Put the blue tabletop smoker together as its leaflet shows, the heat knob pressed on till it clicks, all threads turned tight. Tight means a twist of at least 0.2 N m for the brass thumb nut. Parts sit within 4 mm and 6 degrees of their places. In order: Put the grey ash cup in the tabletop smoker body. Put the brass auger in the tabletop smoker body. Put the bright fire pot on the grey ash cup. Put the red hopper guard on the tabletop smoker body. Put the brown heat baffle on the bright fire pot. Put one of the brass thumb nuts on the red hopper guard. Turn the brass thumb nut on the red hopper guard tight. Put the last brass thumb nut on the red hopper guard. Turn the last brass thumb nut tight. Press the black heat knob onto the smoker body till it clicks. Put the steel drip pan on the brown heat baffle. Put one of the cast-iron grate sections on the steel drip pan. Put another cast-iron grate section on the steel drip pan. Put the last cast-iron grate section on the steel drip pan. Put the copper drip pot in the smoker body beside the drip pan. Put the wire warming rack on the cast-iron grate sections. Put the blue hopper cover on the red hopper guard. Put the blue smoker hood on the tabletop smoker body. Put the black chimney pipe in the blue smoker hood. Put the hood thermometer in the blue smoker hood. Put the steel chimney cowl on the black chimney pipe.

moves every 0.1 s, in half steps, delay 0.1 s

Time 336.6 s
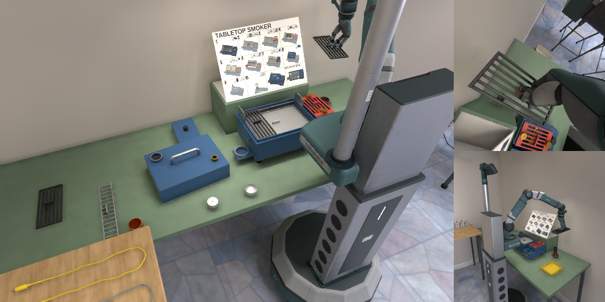C543 R612655593441580494579559516000t540563612i522549622m505541612e614567504

R479442474499462498500
R478442473499462498500
R479446474501464498500
R481452474501464498500
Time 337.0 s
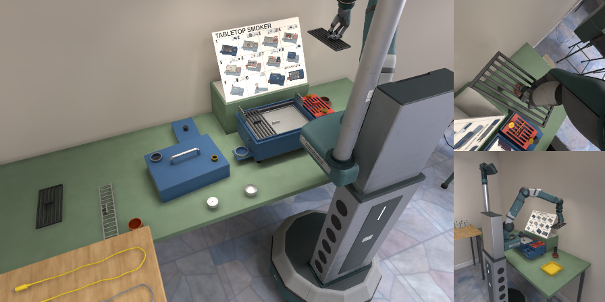C543 R608642587446581478572558538000t540563612i522549622m505541612e612564497

R480462472501462498500
R479472474501462498500
R477482475501462498500
R479490474501464498500
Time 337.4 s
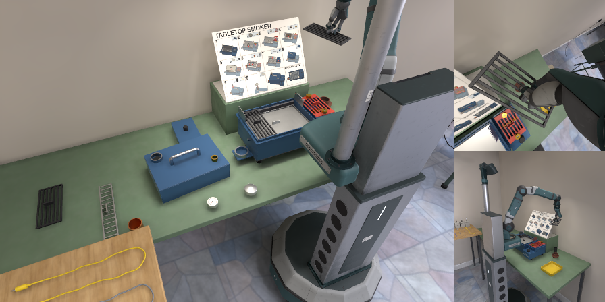C543 R604635581455582465559557557000t540563612i522549622m505541612e611561492

R481496476499468498500
R484498479499472498500
R491500488502482499500
hold
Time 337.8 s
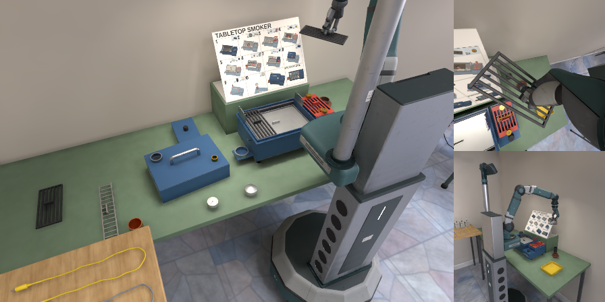C543 R600634575467583455543556571000t540563612i522549622m505541612e610559488

R500498500500500500500
hold
R498498499500498500500
R492500492502488499500
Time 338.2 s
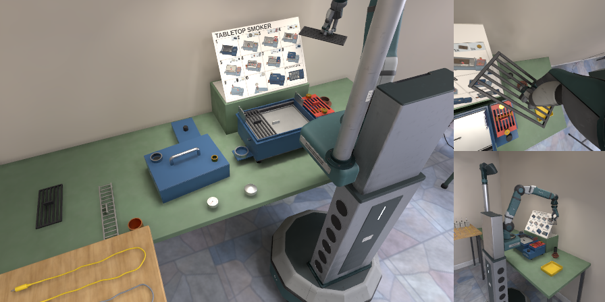C543 R600634575468583455542555572000t540563612i522549622m505541612e610560488

R487504483502478499500
R481510476501470498500
R479512474501464498500
R479516474501462498500
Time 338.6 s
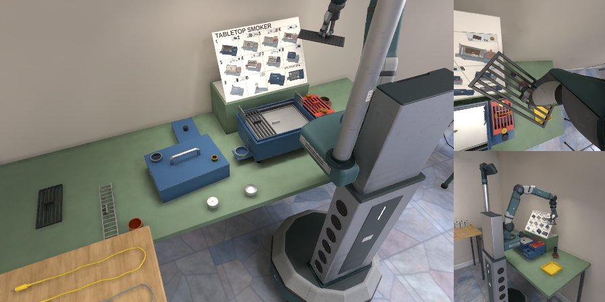C543 R598636571476584451532555578000t540563612i522549622m505541612e609559486

R479516474501464498500
R481516474501464498500
R479516474501464498500
R479518474501464498500
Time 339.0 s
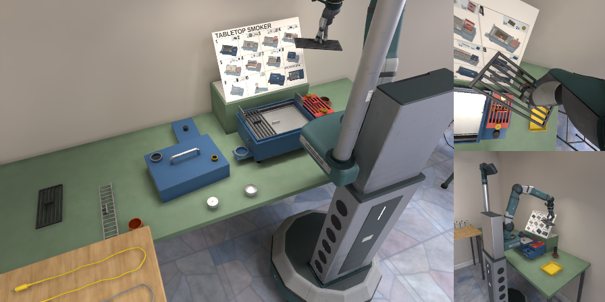C543 R594640565492584447510554584000t540563612i522549622m505541612e608558483

R479518474501464498500
R478516473501464498500
R478516473501464498500
R479516474501464498500
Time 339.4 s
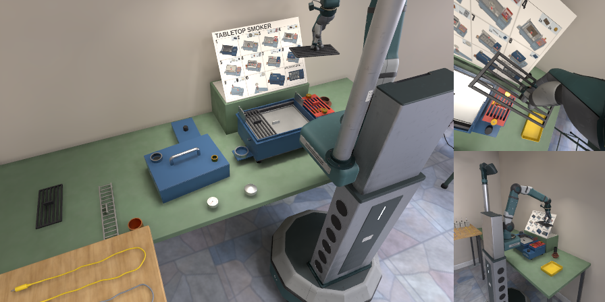C543 R590644560508585448487553584000t540563612i522549622m505541612e607557480

R479516474504464499500
R478518473501464498500
R478518473501464498500
R479518474501464498500
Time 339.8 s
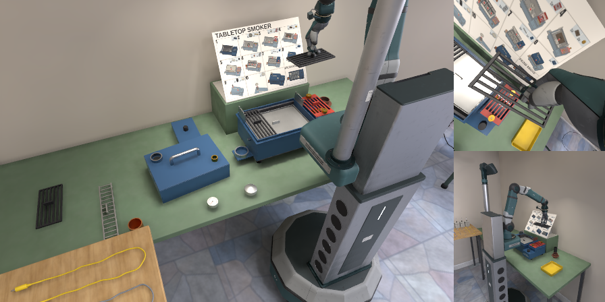C543 R587648554523585453466552578000t540563612i522549622m505541612e606557477

R479516474501464498500
R478516473501464498500
R480516472501464498500
R480518472501464498500
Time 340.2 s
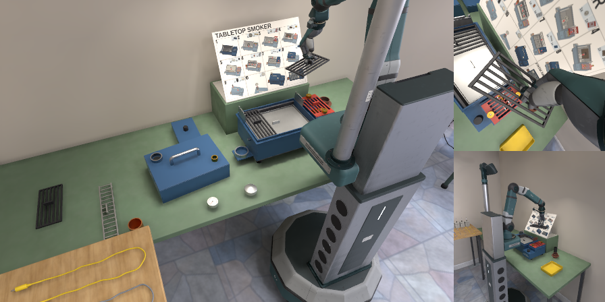C543 R583653549537585462447552566000t540563612i522549622m505541612e606556475

R478518473504464499500
R480516472504466499500
R480516472501464498500
R480518472501464498500
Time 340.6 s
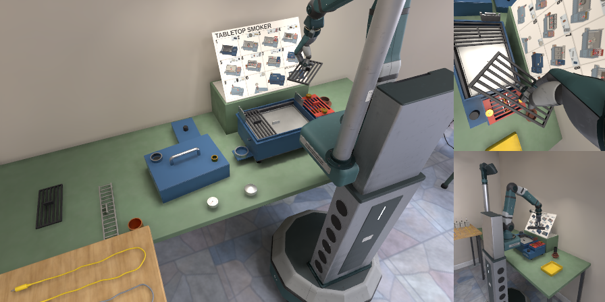C543 R580657543547585475431552551000t540563612i522549622m505541612e606556472

R480518472501464498500
R480516472501464498500
R480516472501464498500
R480518472501464498500
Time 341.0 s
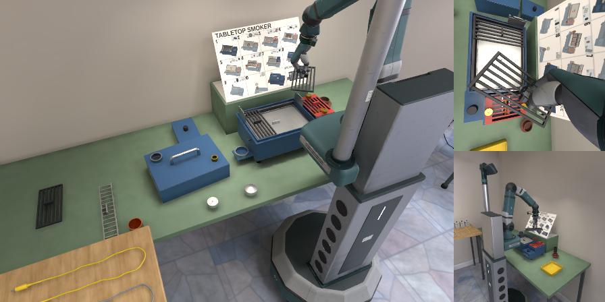C543 R577661538553584490421553530000t540563612i522549622m505541612e606555470

R482518472501464498500
R482518470501464498500
R482518470501466498500
R483524473504466499500
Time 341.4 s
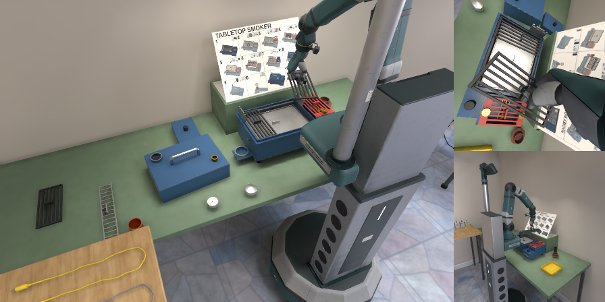C543 R573666533555583507417555509000t540563612i522549622m505541612e605555468

R483534475504468499500
R486546479501474498500
R490554484499482498500
R494546491
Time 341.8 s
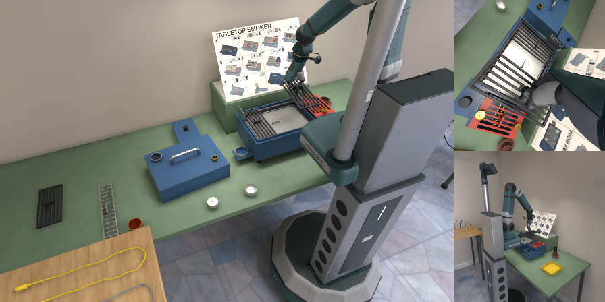C543 R571674529553582521417556490000t540563612i522549622m505541612e604556470

R497530495500498500500
R497514495
R497502497
hold
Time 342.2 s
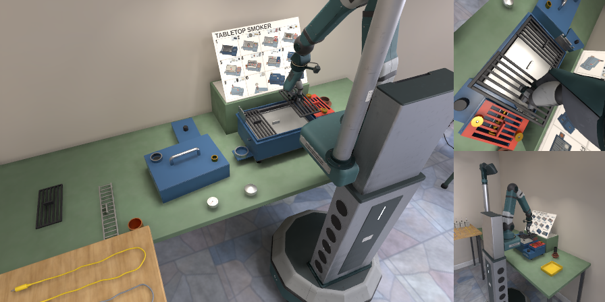C543 R570681528552582523418556487000t540563612i522549622m505541612e600557474

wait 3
R498498499
hold
hold
R493500498498498499500
R486506495495494497500
R484516496495494497500
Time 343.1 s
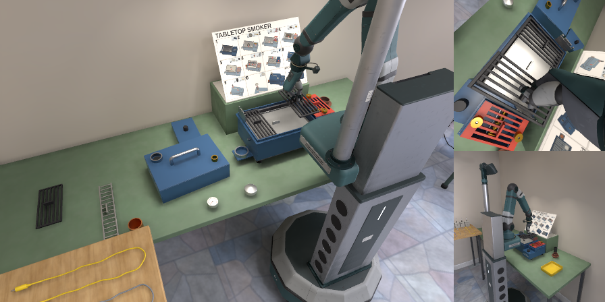C543 R569682527553582523419556486000t540563612i522549622m505541612e599557476

R489524497498496499500
R493532498
R497536497
R502536499
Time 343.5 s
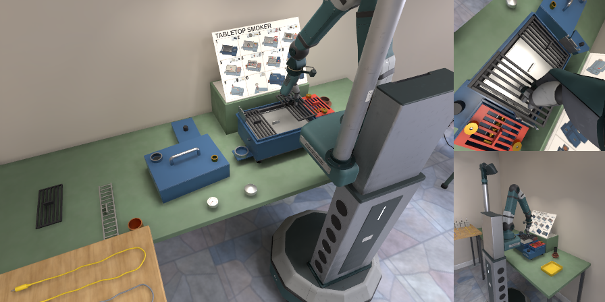C543 R567687527553582523420557483000t540563612i522549622m505541612e595558480

R506534500498502501500
R506530500
R502526499500502500500
R500520500
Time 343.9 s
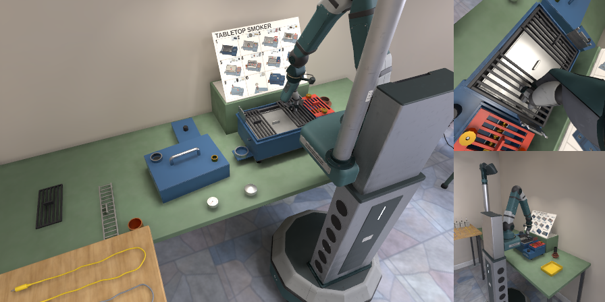C543 R568695527554582522420557483000t540563612i522549622m505541612e591561486

R499514498
R499506498
hold
hold
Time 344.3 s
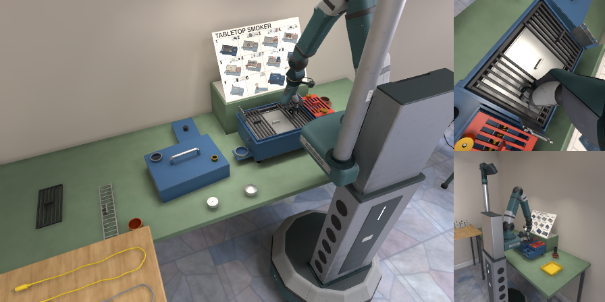C543 R568698527554582522420557484000t540563612i522549622m505541612e589562488

hold
R507502502
R511502503
hold
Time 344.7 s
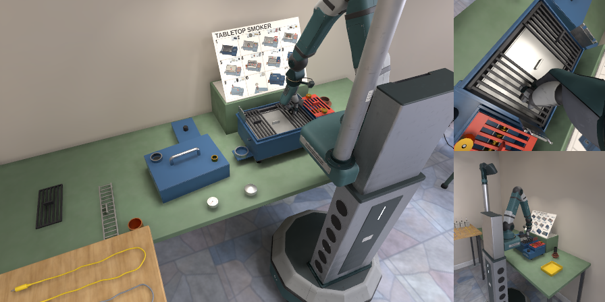C543 R568698527554582522420557484000t540564612i522549622m505541612e589562488

hold
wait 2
R509502502
R509500502
R509500502
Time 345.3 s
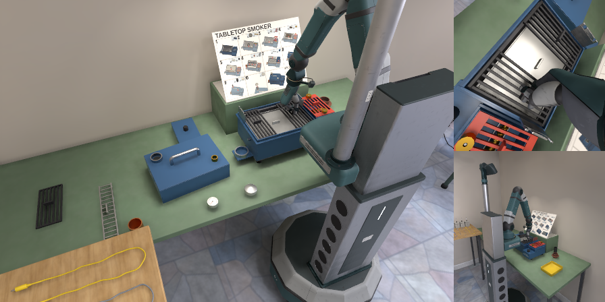C543 R569698527554582522420557484000t540564612i522549622m505541612e589562488

R509500502498502501500
hold
hold
Rt494494505i498497498
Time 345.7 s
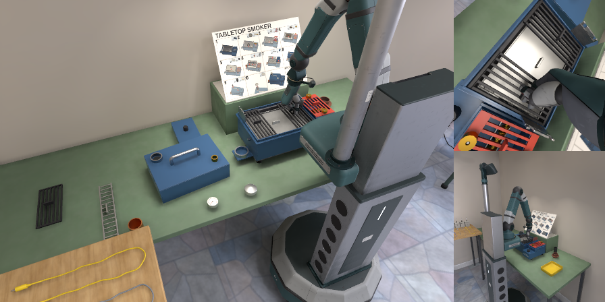C543 R569698527554582521419557485000t540564612i522549622m505541612e590562488

Rt513473509i498495497
Rt514464510i498493496
Rt515463509i499492496
R502502501500498500500t515490497i500495498
R500502500t509511493i501500501
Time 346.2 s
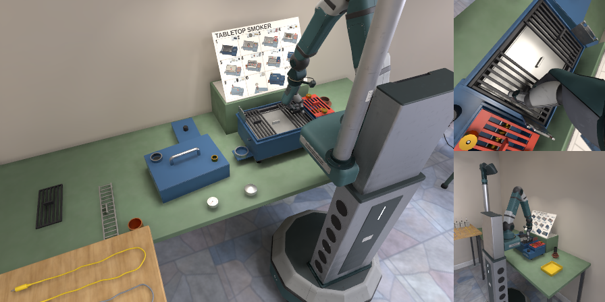C543 R570698528554582521420557485000t553534621i519543619m505541612e590562488

Rt503518493i501505503
Rt498515496i503511505
Rt498509498i504514505
Ri505513504
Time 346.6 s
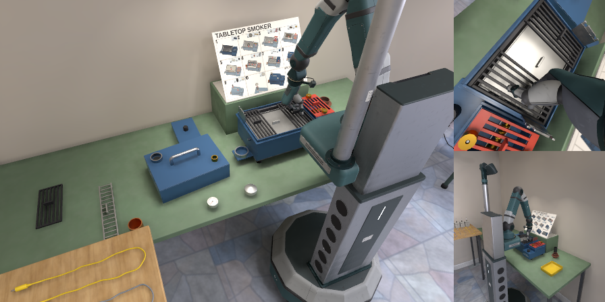C543 R570698528554581521420557484000t560546614i520546621m505541612e590562489

Ri503508503
Ri500503501
Ri497498500
R500502500i497493498
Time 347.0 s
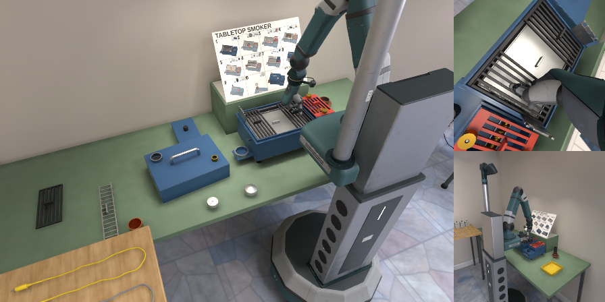C543 R570698528554581521420557484000t560550614i522552623m505541612e590562489

R499496502i498489496
R499474502t499499501i499491496
R501446502500502500500t496495503i500499499
R504422501501504502500t494493504i501504501
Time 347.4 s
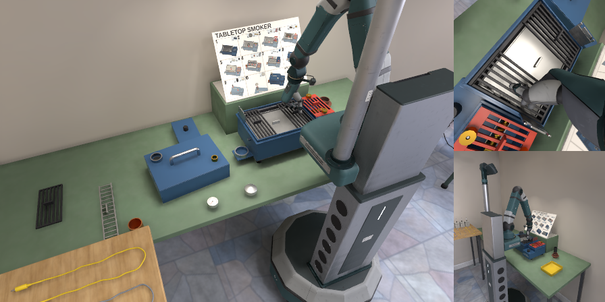C543 R570695528554581521420557484000t559550614i520542619m505541612e591562487

R506410500502510501500t494493504i501505502
R509426510503520505500
R511450520506530507500t498497502
R513474526506536507500t499498501
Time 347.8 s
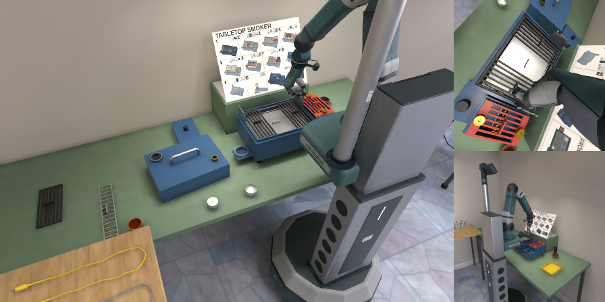C543 R571678529554583518417555495000t553543618i521547621m505541612e600557474

R515488525506536509500
R514496523506536509500
R514496523506536509500
R514496523507536511500
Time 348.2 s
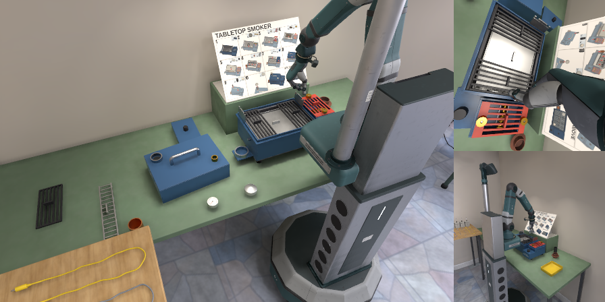C543 R573676534551585507415549520000t552541619i521547621m505541612e603556472

R514496523507534511500
R516496523507532511500
R516496523507532511500
R513498519506528509500
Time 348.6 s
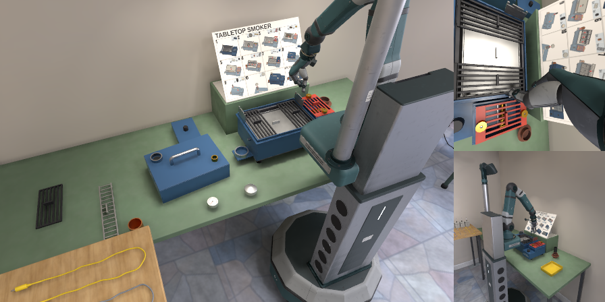C543 R576675538545589498420541544000t552541619i521547621m505541612e605556471

R510498514504520507500
R506498509503512503500
hold
hold
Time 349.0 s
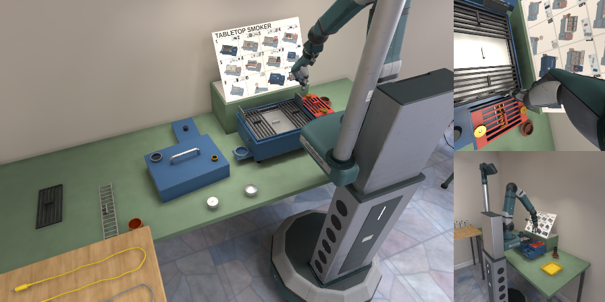C543 R577674541541591495425537555000t552541619i521547621m505541612e605556471

hold
hold
hold
R502502499
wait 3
Rt473489506i503518504m500524513
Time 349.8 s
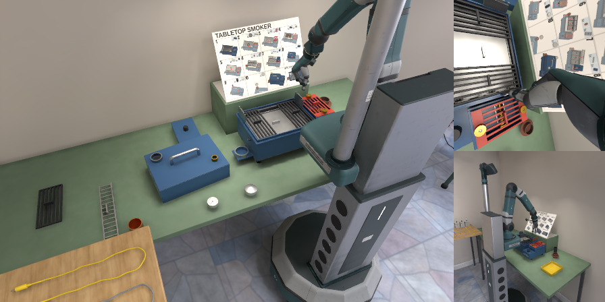C543 R578675541541591495425537555000t552541619i521547621m505541612e605556471

Rt467474506i503531504m500533513
Rt472464505i502538504m501546511
Rt485462500i501538501m502542503
Rt492471498i500528499m501529501
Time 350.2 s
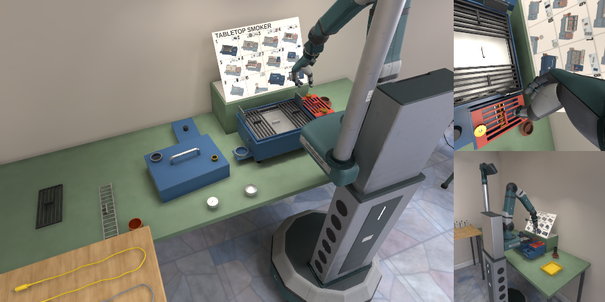C543 R578675541541591495425537555052t521513626i523581626m505580626e605556471

Rm501519499
Rt497490497i500506499
hold
Ri500502500
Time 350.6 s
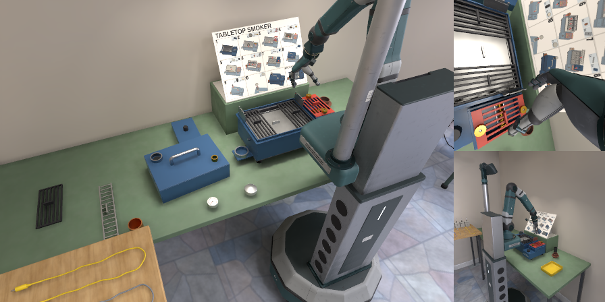C543 R578675541541591495425537555096t516490623i524603625m506605625e605556471

Rt500499500i500503499
hold
hold
B498500502
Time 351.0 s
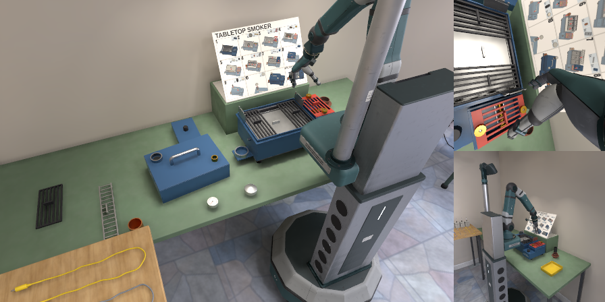C543 R578675541541591495425537555096t515488623i523603625m506606625e605556471

B492500510
B483500521
B473499533
B463499544
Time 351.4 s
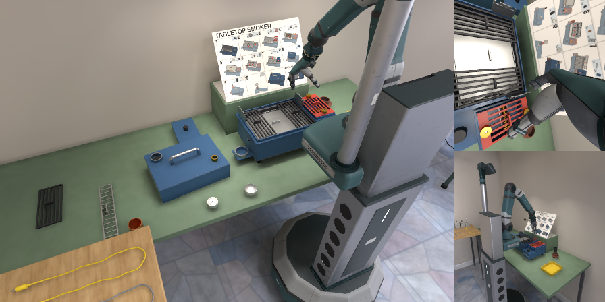C543 R575675535541591497423537552096t515488623i523603625m506606625e606556468

R499498498 B455498553
B449497562
R499498498500498500500 B443496569
B438496572
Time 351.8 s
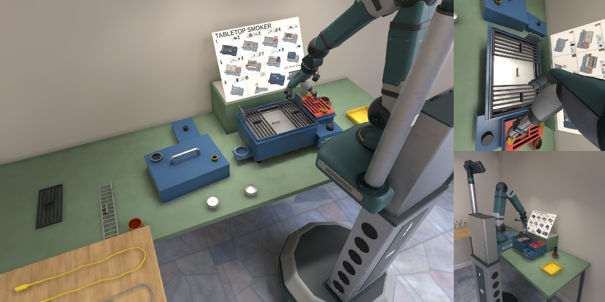C543 R570675508541591504415537538096t515488623i523603625m506606625e611556449

B435496575
B435495578
B435495578
B437495574
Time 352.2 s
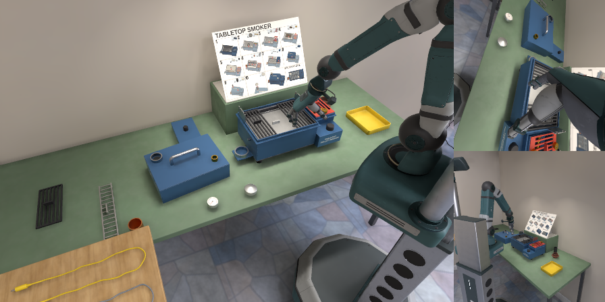C543 R569675471539591514408537516096t515488623i523603625m506606625e623556424

B440496569
B445496564
B451497557
B458498548
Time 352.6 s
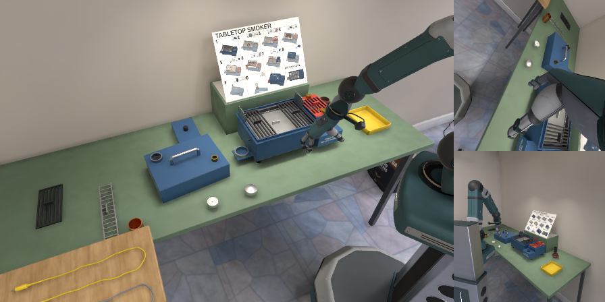C543 R577674438535591522407537497096t515488623i523603625m506606625e640556402

B467498538
R499502502 B476499529
B486499516
R499502502500502500500 B496499507
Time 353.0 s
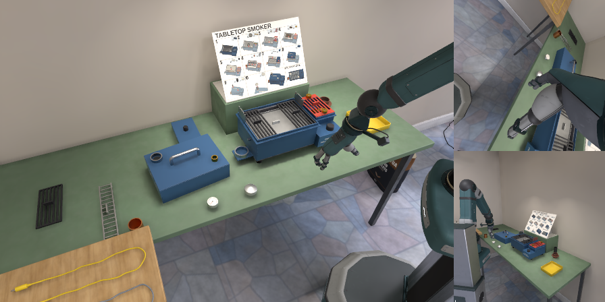C543 R584675423533591525408537487096t515488623i523603625m506606625e652556392

B505499509
B513499520
B520500533
B528500546
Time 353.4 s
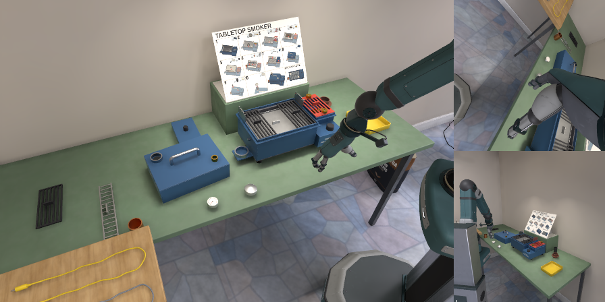C543 R580675421532591526408536485096t515488623i523603625m506606625e650556392

R498500499 B535501555
B541502564
B545503572
B549503577
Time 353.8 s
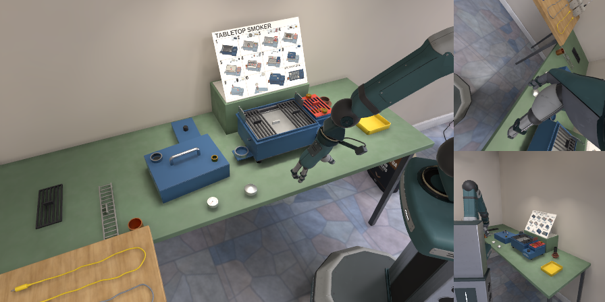C543 R560675410527591530412536470096t515488623i523603625m506606625e636556393

B552504580
B554504583
R499500498500498500500 B554505583
B554505581
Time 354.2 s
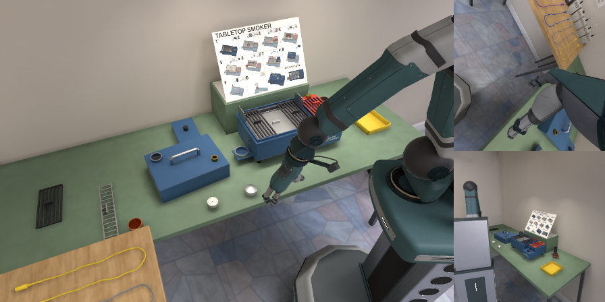C543 R535675389520591536421537451096t515488623i523603625m506606625e613556390

R500500500500500500500 B552505577
R500500500 B549504571
B544504564
B539503557
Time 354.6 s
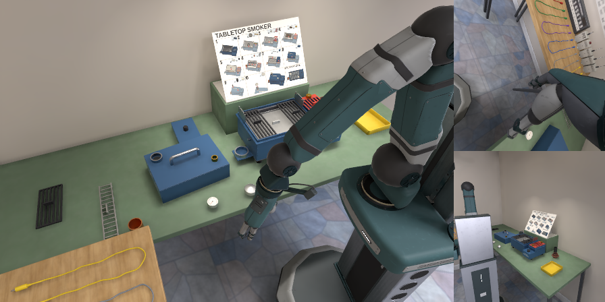C543 R516675364511591540435537434096t515488623i523603625m506606625e591556382

B534503547
B527502537
R501500502 B519502526
B511501514
